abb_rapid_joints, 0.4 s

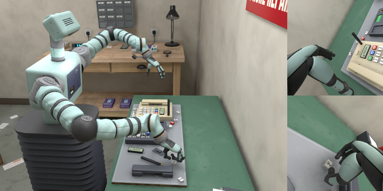R joints 69 60 -73 90 66 -75 100, 600 -284 32, 0 0 -100, 93 -36 0, 15, tips 14 20 91, 14 59 91, 5 36 62. L joints 93 89 -81 118 101 -58 46, 492 252 216, 0 0 -100, -91 42 0, 81, tips 13 10 103, 18 -89 104, 3 -90 105. Torso joints 258. Base. Camera 577 -1141 756, -10 90 -43, 99 10 -3
T_ROB_R: MoveAbsJ [68.8,59.6,-73.4,89.6,65.6,-74.8,100.5], vmax, fine, tool0;
T_ROB_R: g_MoveTo 14.8;
T_ROB_R: Set_thumb [13.8,20.3,90.5];
T_ROB_R: Set_index [14.2,59.1,91.4];
T_ROB_R: Set_middle [5.3,36.3,62.0];
T_ROB_L: MoveAbsJ [93.0,89.4,-80.9,118.1,101.0,-57.9,45.9], vmax, fine, tool0;
T_ROB_L: g_MoveTo 80.6;
T_ROB_L: Set_thumb [12.7,10.3,103.3];
T_ROB_L: Set_index [17.8,-89.0,104.3];
T_ROB_L: Set_middle [3.5,-89.5,105.2];
Set_torso [258.1];
Set_base [0.0,0.0,0.0];

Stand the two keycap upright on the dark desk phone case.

T_ROB_R: MoveAbsJ [67.9,57.7,-73.7,87.5,63.8,-73.7,100.5], vmax, fine, tool0;
T_ROB_R: Set_thumb [13.7,20.4,90.5];
T_ROB_R: Set_index [14.2,59.0,91.5];
T_ROB_R: Set_middle [5.4,36.3,62.3];
Set_base [0.2,0.1,0.0];
